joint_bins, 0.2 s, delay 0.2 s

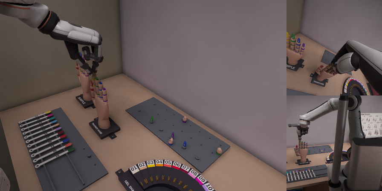R joints -58 7 117 -71 44 81, 454 430 261, 14 4 -99, 98 16 15, 0, tips 21 59 176, 23 76 178, 9 64 89, -15 61 80, -31 59 72. Torso joints 519. Base. Camera 372 -213 548, 34 77 -54, 92 -40 2

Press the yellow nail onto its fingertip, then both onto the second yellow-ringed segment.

128 128 127 129 129 127 0 128 128 128 128 128 128 128 128 128 128 128 128 128 128 128 128 128 128 128
